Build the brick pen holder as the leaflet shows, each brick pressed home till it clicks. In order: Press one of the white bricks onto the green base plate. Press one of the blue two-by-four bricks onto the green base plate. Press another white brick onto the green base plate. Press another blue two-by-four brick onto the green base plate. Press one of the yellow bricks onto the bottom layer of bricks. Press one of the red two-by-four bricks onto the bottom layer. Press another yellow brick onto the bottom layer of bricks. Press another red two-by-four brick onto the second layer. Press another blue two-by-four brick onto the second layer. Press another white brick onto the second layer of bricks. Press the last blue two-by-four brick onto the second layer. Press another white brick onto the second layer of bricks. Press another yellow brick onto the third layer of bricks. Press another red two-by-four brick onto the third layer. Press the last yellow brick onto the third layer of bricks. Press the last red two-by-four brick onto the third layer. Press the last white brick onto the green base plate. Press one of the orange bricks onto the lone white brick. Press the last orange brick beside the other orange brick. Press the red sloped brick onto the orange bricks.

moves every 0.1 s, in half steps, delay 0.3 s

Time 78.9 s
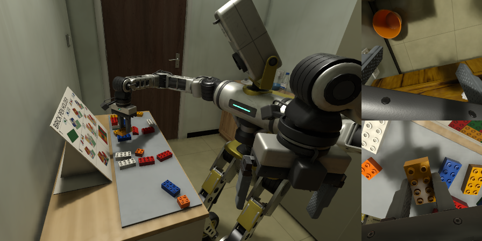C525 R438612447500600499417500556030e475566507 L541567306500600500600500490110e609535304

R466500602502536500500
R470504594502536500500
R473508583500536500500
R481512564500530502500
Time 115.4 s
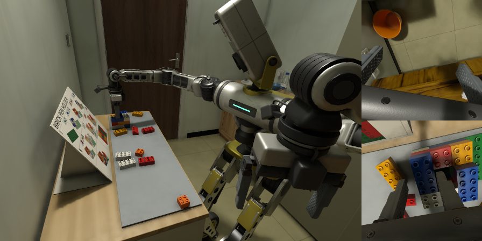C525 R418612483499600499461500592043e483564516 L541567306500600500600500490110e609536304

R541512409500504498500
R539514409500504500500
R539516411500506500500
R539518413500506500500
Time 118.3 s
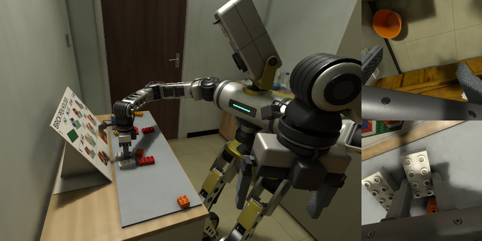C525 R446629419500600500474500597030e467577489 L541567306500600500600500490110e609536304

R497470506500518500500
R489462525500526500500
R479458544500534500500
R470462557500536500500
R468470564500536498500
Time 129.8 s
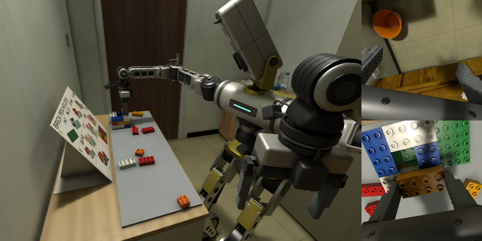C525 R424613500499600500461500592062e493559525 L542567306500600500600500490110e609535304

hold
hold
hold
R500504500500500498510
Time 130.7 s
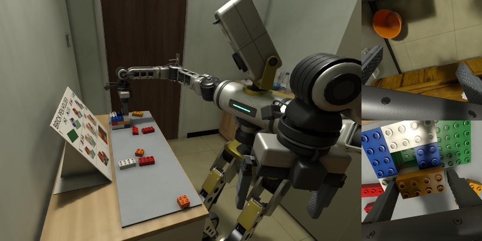C525 R424614500500600500461500592072e492559524 L541567306500600500600500490110e609536304

R504462498
R511452493500498500500
R530464483500496500500
R555496468500494500500
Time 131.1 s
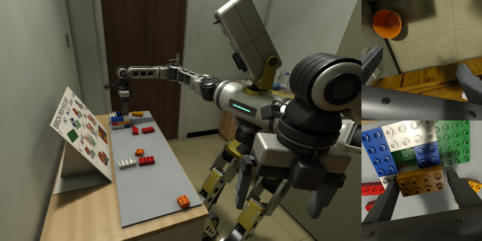C525 R424613500500600500461500592072e492559524 L541567306500600500600500490110e609535304

R570522458500494500471
R574532456500494500500
R572534456500494500500e534490517
R570536456500494498500e528492513
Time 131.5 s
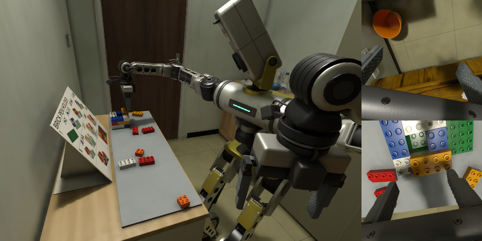C525 R431605496500600500458500591072e496557527 L541567306500600500600500490110e609535304

R568538459498494498500e523492510
R566542461498494498500e519494508
R557540466500494500500
R540534476500494500500
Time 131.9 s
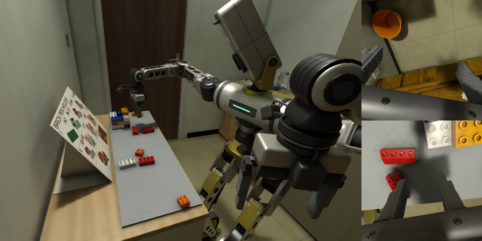C525 R447613486500600500454499589043e504554531 L541567306500600500600500490110e609536304

R523526488
R510512495
hold
hold
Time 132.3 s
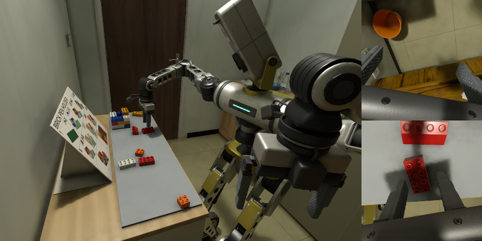C525 R459621479500600500450500587043e507553532 L541567306500600500600500490110e609536304

hold
hold
R498500500
hold
R498500500
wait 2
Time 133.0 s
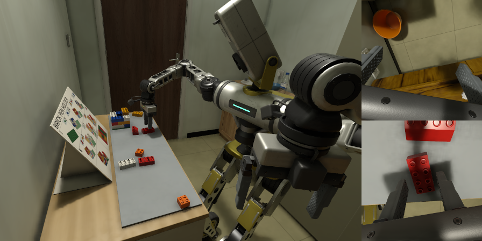C525 R460623478500600500450500587043e506553532 L541567306500600500600500490110e609536304

R500518500
R500536500
R500532500
R500520500
hold
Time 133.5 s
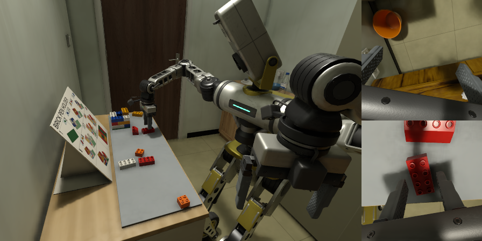C525 R460623478500600500450500586043e506553531 L541567306500600500600500490110e609536304

R502502500
R500500500500500500460
R500500500500500500460
R500500500500500500460
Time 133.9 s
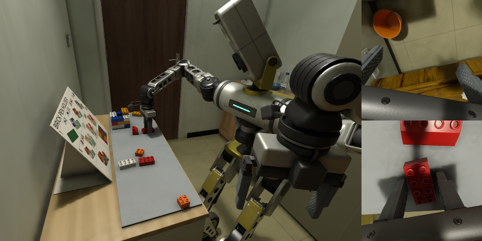C525 R460629478500600500450500586043e505553531 L541567306500600500600500490110e609536304

hold
R500498500
R500486500
R496468502500502500500
R486452505500504500500
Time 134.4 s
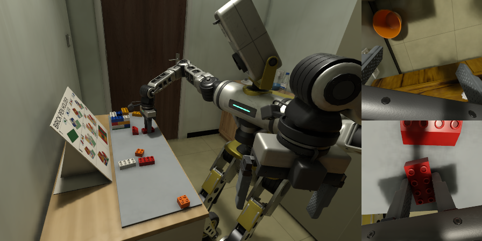C525 R460629478500600500450500586030e505553531 L541567306500600500600500490110e609536304

R471442511500504500500
R454442519500504500500
R440446524500504500500
R433454529500504500500
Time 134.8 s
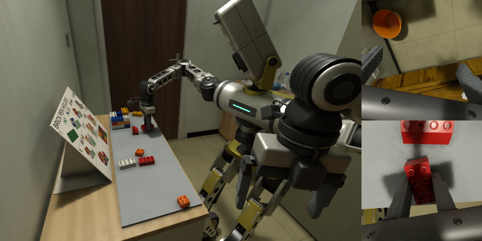C525 R459623479500600500451500587030e506552531 L541567306500600500600500490110e609536304

R429462530500504500500
R425468532502504500500
R423474532502506500500
R423480532
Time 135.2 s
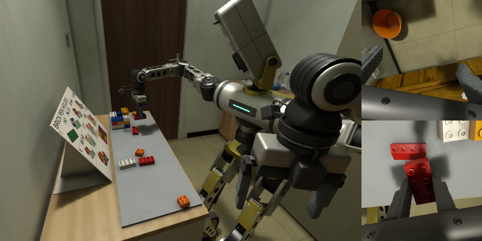C525 R446611484500600499454501589030e502554530 L541567306500600500600500490110e609536304

R421484532500504502500
R421488534500506502500
R423496532
R438506527502504502500
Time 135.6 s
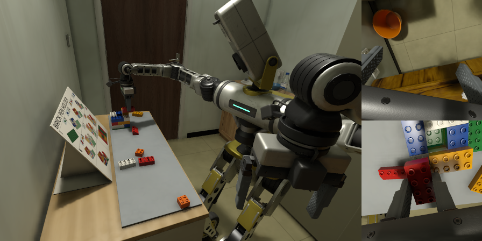C525 R432605490501600500457501590030e493558525 L541567306500600500600500490110e609536304

R458514519
R479514510
R492512503
R498508500
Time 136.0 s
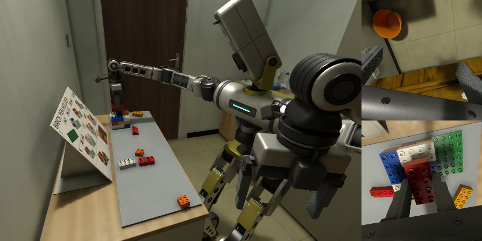C525 R414604498501600499460501592030e482563516 L541567306500600500600500490110e609536304

R500504500
hold
hold
hold
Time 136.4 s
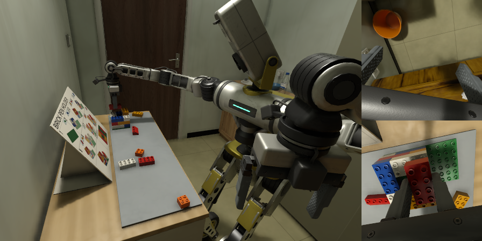C525 R411606499500600500460500592030e480564514 L541567306500600500600500490110e609536304

hold
R500512500
R500524500
R500524500
R502518500
R502514500
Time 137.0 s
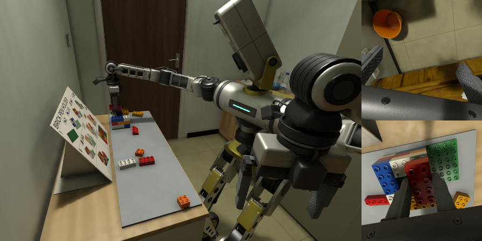C525 R411607499500600500460500592030e481564514 L541567306500600500600500490110e609536304

R500510500
R500512500
R500518500
R500528500
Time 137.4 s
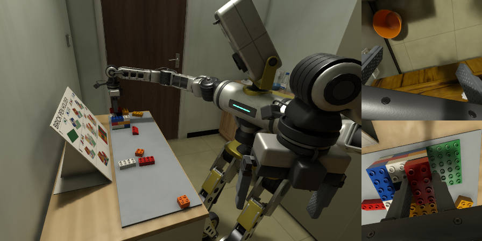C525 R411612499500600500460500592030e481565515 L541567306500600500600500490110e609536304

R500532500
R500518500
R500506500
R500504500
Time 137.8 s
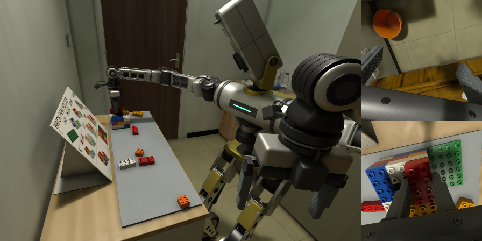C525 R411613499499600500461500592030e482565515 L542567306500600500600500490110e609536304

hold
hold
R500504500500500498510
hold
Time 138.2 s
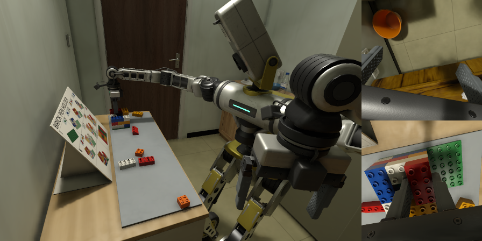C525 R411613499499600500461500592030e482565515 L541568306500600500600500490110e609536304

hold
hold
R500490500500500500503
R500476500
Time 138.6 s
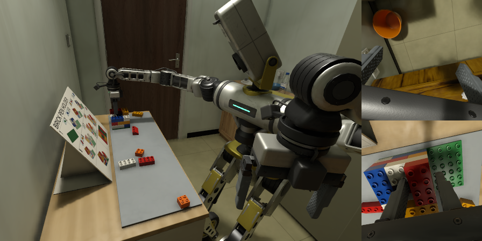C525 R411614499500600500461500592040e482565515 L541567306500600500600500490110e609536304

R497462506500504500500
R492452517500510500500e491490493
R498464536500516500500
R513490565500522500500
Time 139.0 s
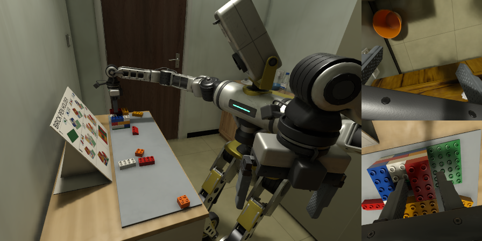C525 R411611499500600500461500592043e481565515 L541567306500600500600500490110e609536304

R528516579500524500500
R540530578500524500500
R549538569500526500500
R555542563500526500500e559480544
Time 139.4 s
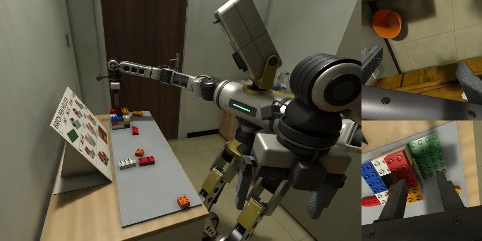C525 R412604507500600500472500596043e482562516 L541568306500600500600500490110e610535304

R560544552500524500500e556478536
R561546542500524500500e555474530
R557542526500524500500e547476523
R545534507500520500500e538484516
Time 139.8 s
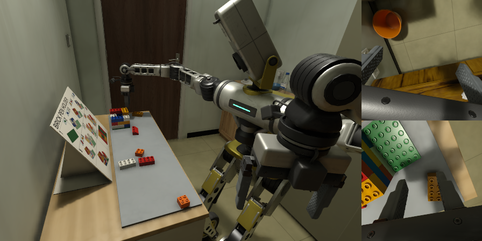C525 R422613523500600500491500600043e494558526 L541568306500600500600500490110e609535304

R530520497500512500500
R512508497
hold
hold
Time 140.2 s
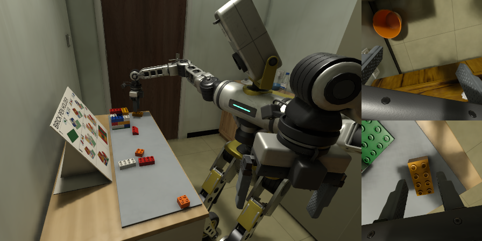C525 R435622529500600500510500600043e505553531 L541567306500600500600500490110e609535304

hold
R500518500
R500536500
R500534500
R500520500
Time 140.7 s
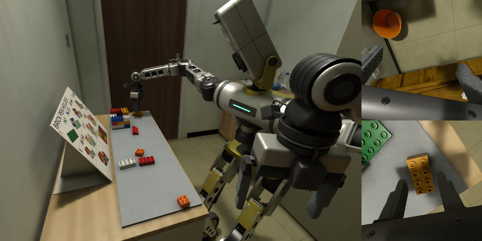C525 R436623529500600500510500599043e507552532 L541567306500600500600500490110e609535304

R500508500
hold
hold
R500500500500500500460
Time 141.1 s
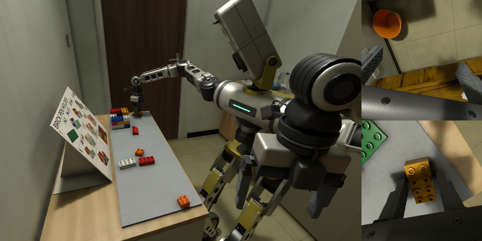C525 R436629529500600500510500599043e505553531 L541567306500600500600500490110e609536304

R500500500500500500460
R500500500500500500460
hold
R500492500500504500500
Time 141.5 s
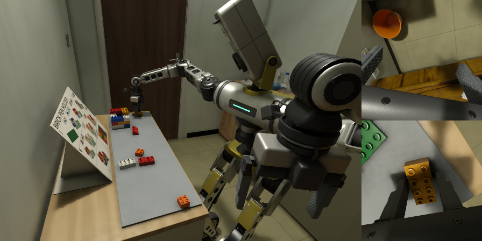C525 R436629529500600500510500599031e505553531 L541567306500600500600500490110e609536304

R500476500500512500500
R498458496500522500500
R495444490500530498500
R490438481500532498500
